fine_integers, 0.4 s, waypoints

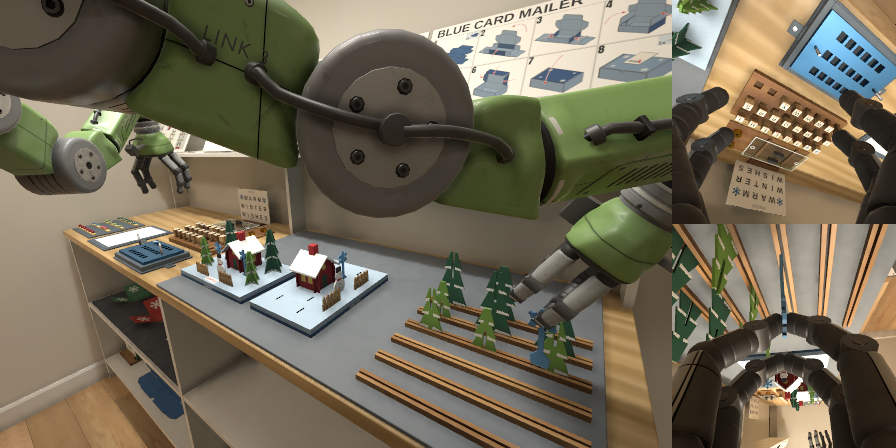R 446 -417 139, 7 54 -84, -99 14 1, 0, tips 18 -5 145, 18 7 146, -18 4 145, -18 -5 145. L 412 464 236, 16 13 -98, -53 85 3, 85, tips 18 50 147, 18 -51 146, -18 -51 146, -18 51 146. Base. Camera 36 -446 348, 75 61 -27, 62 -78 -5
44648,-41748,13900,-17440,20171,5294,0,1830,-532,14484,1842,656,14576,-1842,444,14474,-1842,-460,14491,41226,46362,23575,-8065,28307,1224,8505,1824,5028,14679,1842,-5076,14644,-1842,-5077,14644,-1842,5074,14644,0,0,0

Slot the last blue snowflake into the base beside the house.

44995,-28514,15525,-11948,24090,3682,0,1829,2321,12492,1842,-3521,11222,-1842,-3523,11211,-1842,3516,11224,41182,46474,23540,-8067,28309,1189,8453,1801,4951,14654,1842,-5065,14615,-1842,-5066,14615,-1842,5066,14615,0,1,-1
